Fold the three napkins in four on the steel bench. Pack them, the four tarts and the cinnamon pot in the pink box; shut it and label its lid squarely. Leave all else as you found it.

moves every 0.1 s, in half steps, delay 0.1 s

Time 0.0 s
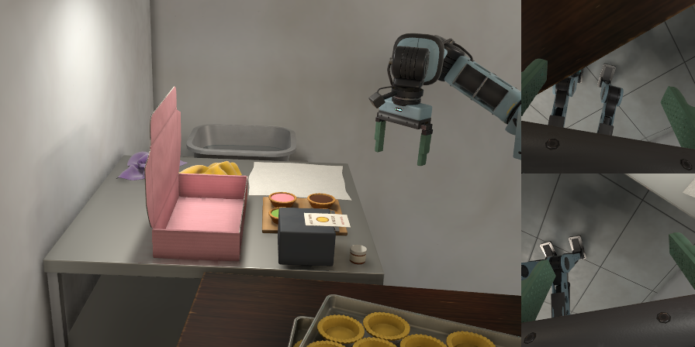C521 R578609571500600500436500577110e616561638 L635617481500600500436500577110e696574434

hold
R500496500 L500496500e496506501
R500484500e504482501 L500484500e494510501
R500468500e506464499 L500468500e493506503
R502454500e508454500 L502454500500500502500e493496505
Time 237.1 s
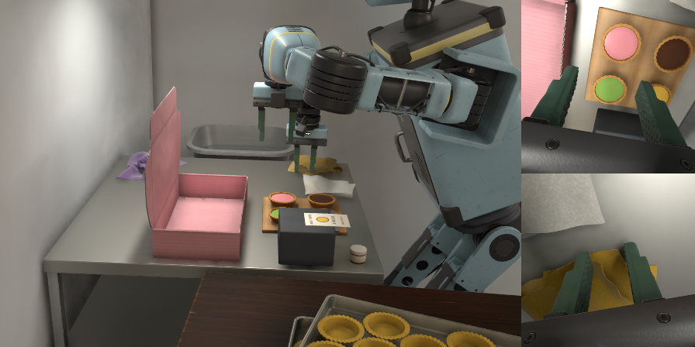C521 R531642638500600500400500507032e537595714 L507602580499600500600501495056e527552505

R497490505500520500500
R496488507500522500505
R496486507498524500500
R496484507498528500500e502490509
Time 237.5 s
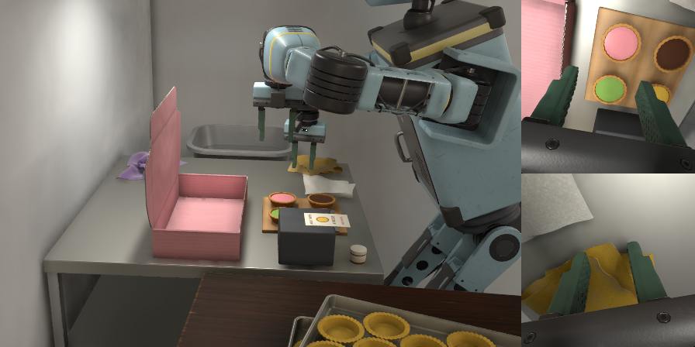C521 R530639639500600500403500523037e538594715 L507602580500600500600500495056e527552505

R498484508500530500500
R496484507500528500505
R498486508500526500500
R498486508500526500500
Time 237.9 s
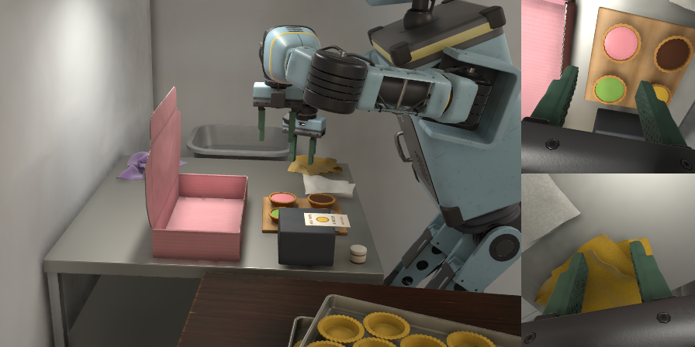C521 R529636641500600500409500541042e538593716 L507602580500600500600500495056e527551505

R499488506500524500500e496482507
R499490506500520500505e494470509
R499490506500516500500e496476507
R499492504500512500500
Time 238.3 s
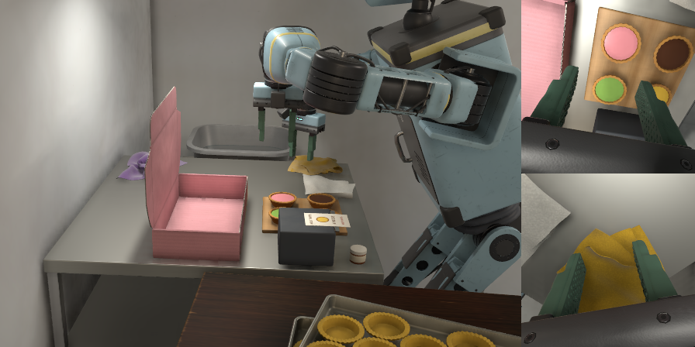C521 R529634642500600500417500556047e537589718 L507603580500600500600500495056e527552505

hold
R500500500500502500500
hold
hold
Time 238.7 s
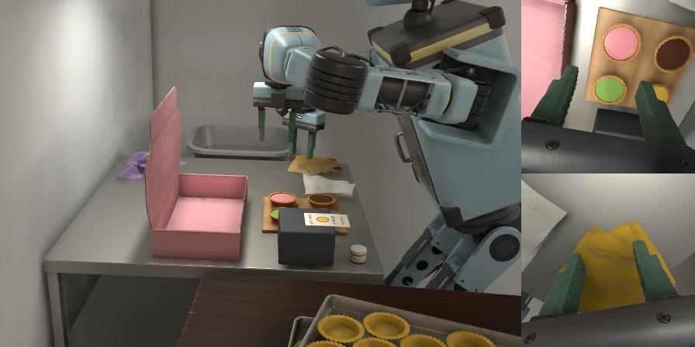C521 R529633643500600500421500561047e537588718 L507602580500600500600500495056e527552505

R500506500
R500512500
R500518500500498500500
R502522498
R502524498
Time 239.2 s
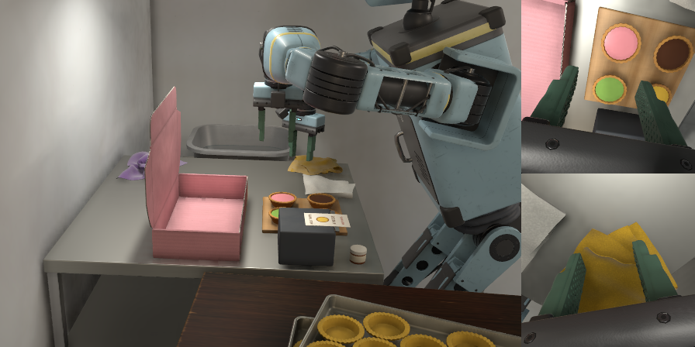C521 R529635643500600500420500561047e538589719 L507602580500600500600500495056e527552505

R500524500500498500500
R500522500
R500520500
R500518498
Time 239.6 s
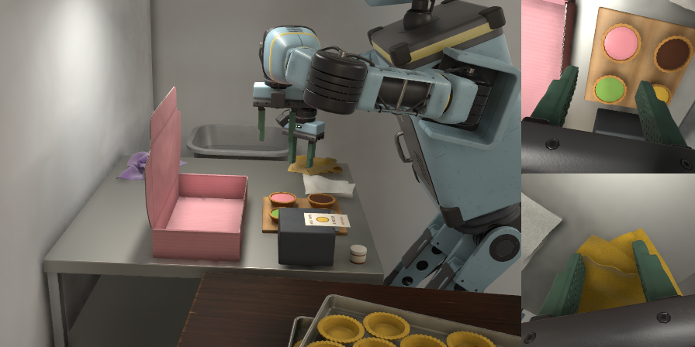C521 R529641642500600500420500560047e539592718 L507602580500600500600500495056e527552505

R500518500
R500518500
R500516500
R500512500
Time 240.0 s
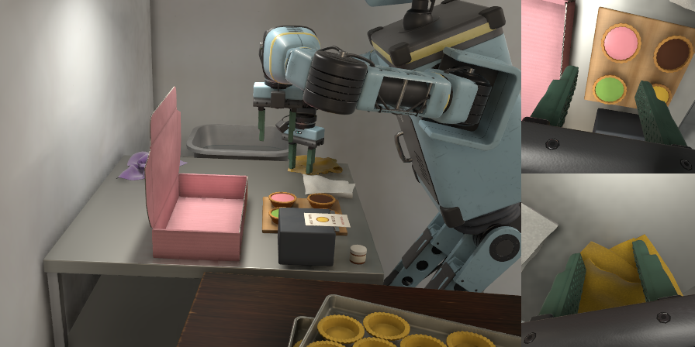C521 R529644642500600500420500560047e540594718 L507602580500600500600500495056e527552505

R500508500
hold
R500508500500500500495
hold
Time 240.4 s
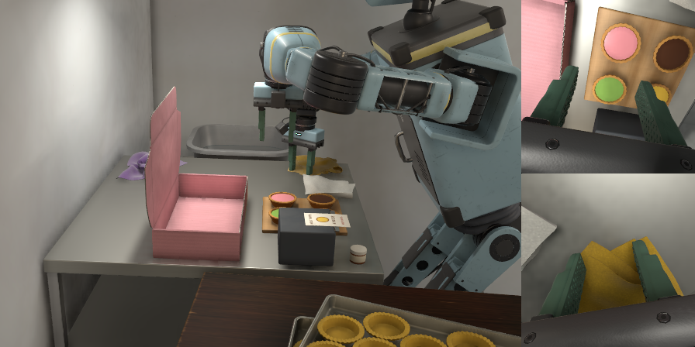C521 R529645642500600500420500560047e540594719 L507602580500600500600501495056e527552505

hold
hold
R498508502502500502497
R498508502502500502497
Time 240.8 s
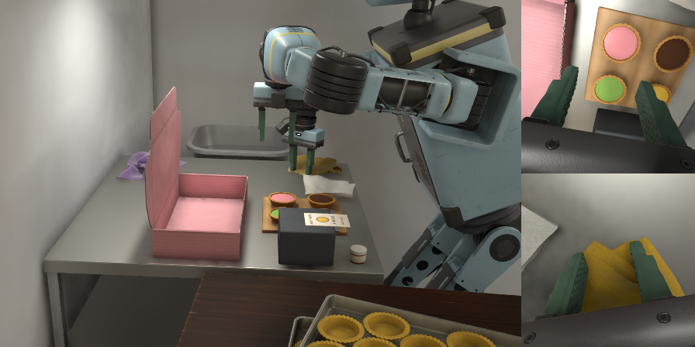C521 R529645642500600499420501559042e540594719 L507602580500600500600500495056e527552505

hold
hold
R498508502500500500494
R497508503
hold
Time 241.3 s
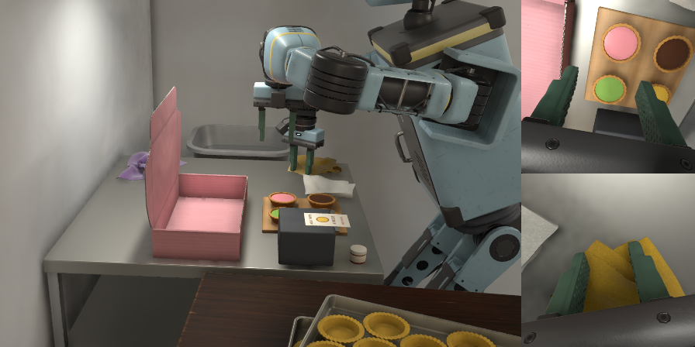C521 R529645642501600500419501559038e540594718 L507602580500600500600501495056e527552505

hold
R500508502502500502497
hold
R497508503
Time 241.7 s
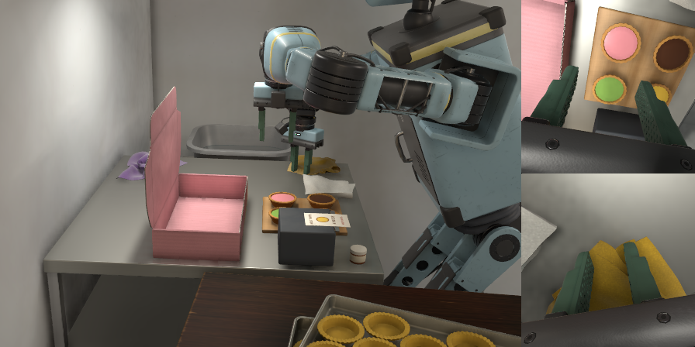C521 R529645642500600499419501559031e540594719 L507602580499600500600501495056e527552505

hold
R497508503502502500494
hold
R498508502500500502500
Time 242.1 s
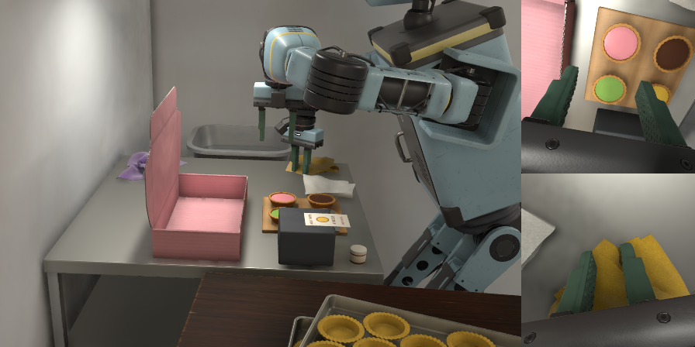C521 R529645642501600500420501560025e540594719 L507602580499600500600501495056e527552505

hold
R500508502500500502497
hold
R497508503502500500500
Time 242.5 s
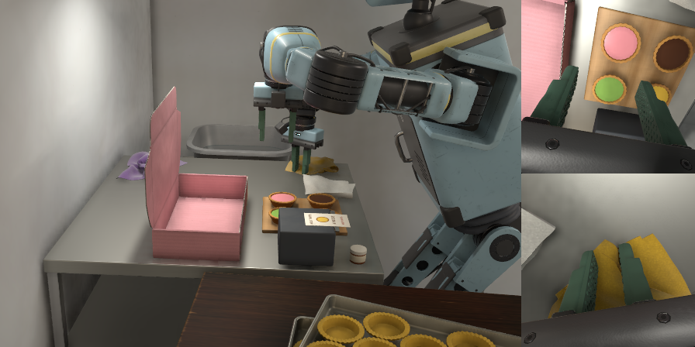C521 R529645642500600499420500560022e540594719 L507602580499600500600501495056e527552505

hold
R500508502502500500495
R500508502
hold
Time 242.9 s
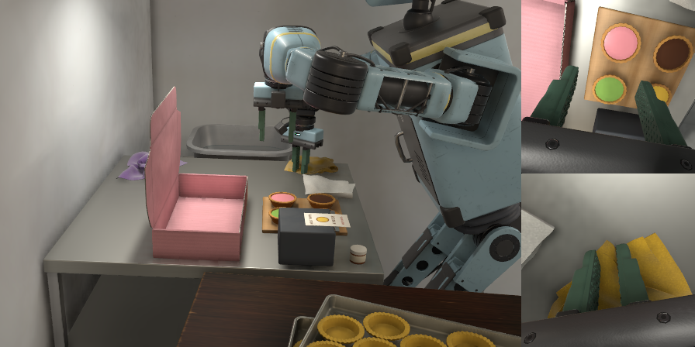C521 R529645643500600500420500560018e540594719 L507602580499600500600501495056e527552505

R497508503500500502500
R497508503500500502495
hold
hold
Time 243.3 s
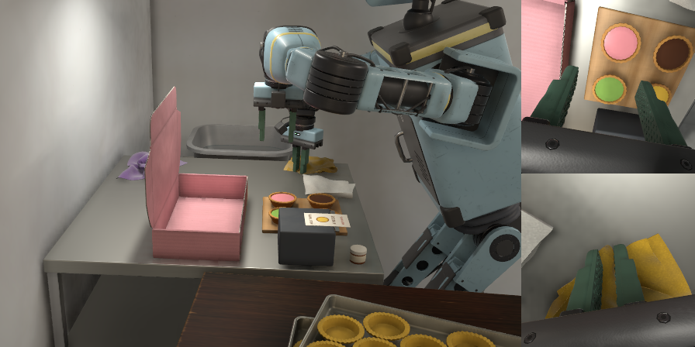C521 R528645643500600500420500560013e540594719 L507602580499600500600501495056e527552505

hold
R500508502500500500496
hold
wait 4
R500508502502500500497
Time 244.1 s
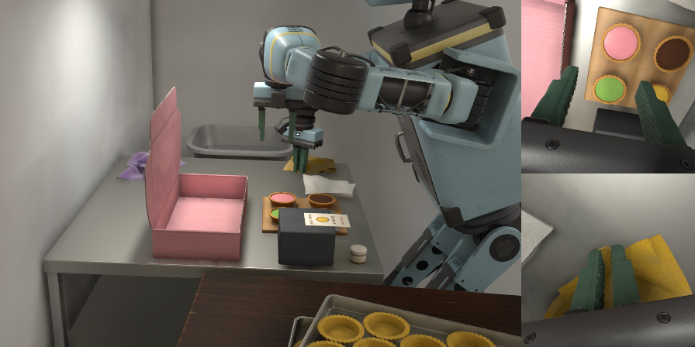C521 R528645643500600500420500560009e540594719 L507602580499600500600501495056e527552505

hold
hold
R500508502500500500505
R500506502500500500495
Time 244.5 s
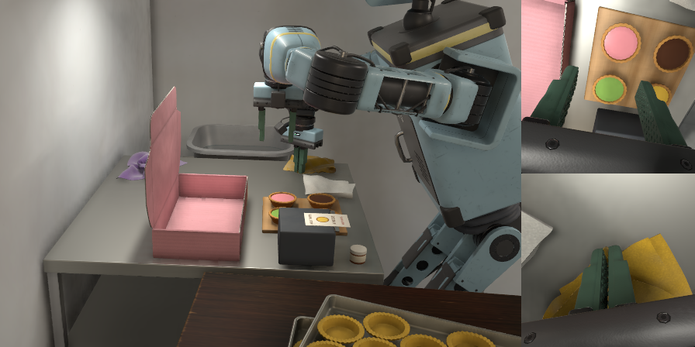C521 R528645643500600500420500560004e540594719 L507602580499600500600501495056e527552505

R500506502500500500497
R500504502
R500502502
R500498502
R500494502
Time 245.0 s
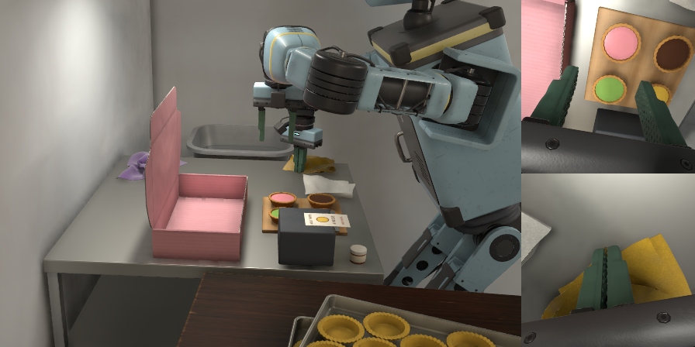C521 R528645643500600500420500560002e540594719 L507602580500600500600500495056e527552505

R500490502
R500484502
R500482502
R499480504
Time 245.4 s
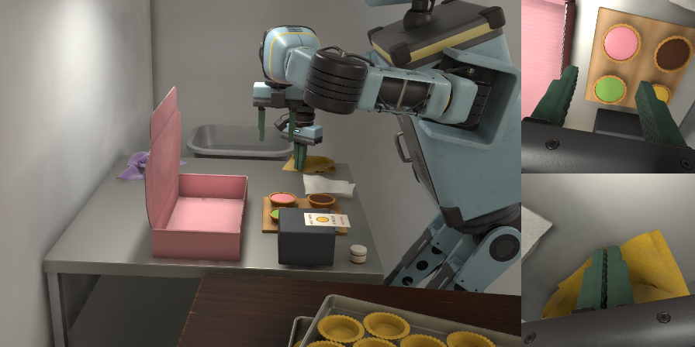C521 R528642643500600500420500560002e540593719 L507602580499600500600501495056e527552505

R499478504
R499478504
R499478504
R499480504
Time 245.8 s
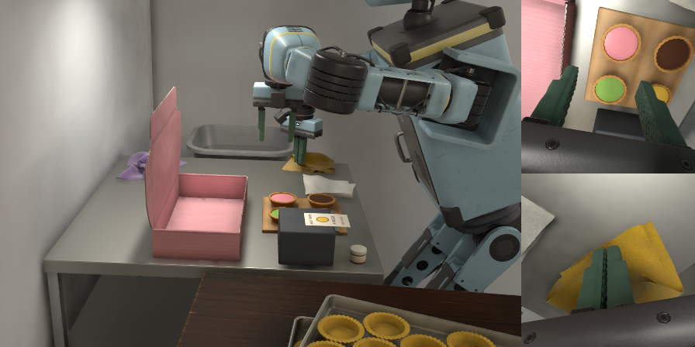C521 R528637644500600500420500560002e539591720 L507602580500600500600501495056e527552505

R499484504
R500488502
R500492502
hold
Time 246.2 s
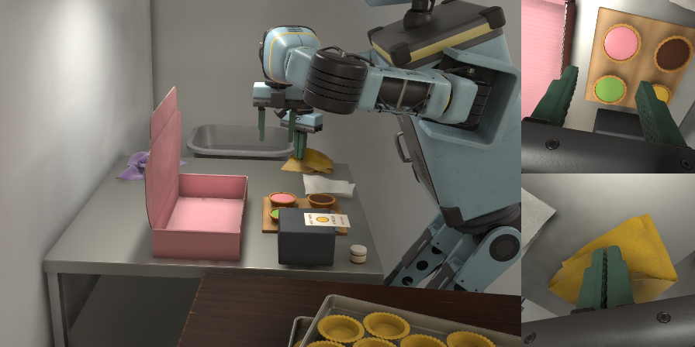C521 R528634645500600500420500560002e539589720 L507602580500600500600500495056e527552505

hold
hold
R494504499
R490506500500502500500
R488508499500504500500
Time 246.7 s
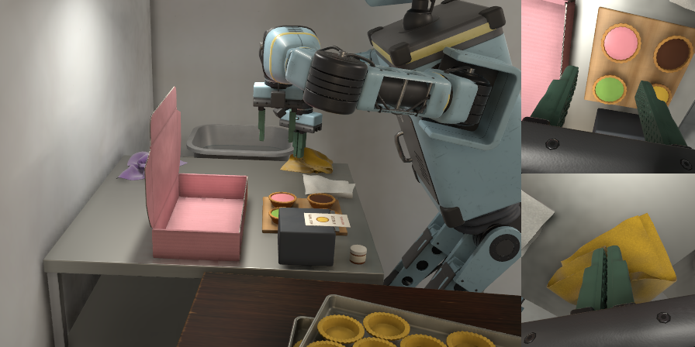C521 R527635645500600500420500560002e539589720 L507602580500600500600500495056e527552505

R484510500500506502500
R482512500500506500500e500498500
R480512500500506500500
R476510499500506500500
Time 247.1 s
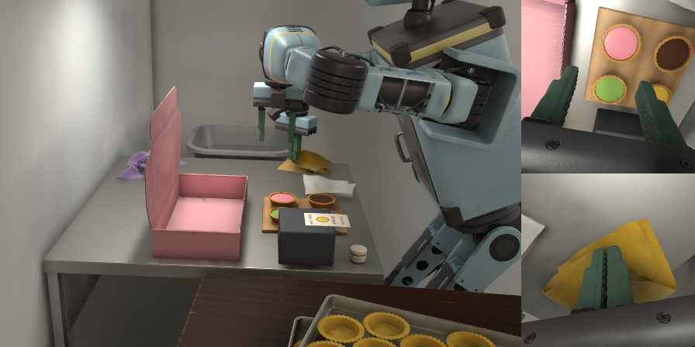C521 R523637645500600500423500564002e539589720 L507602580499600500600501495056e527551505

R477510501500506500500
R477508501500506502500
R478506499500508502500
R476502499500508500500
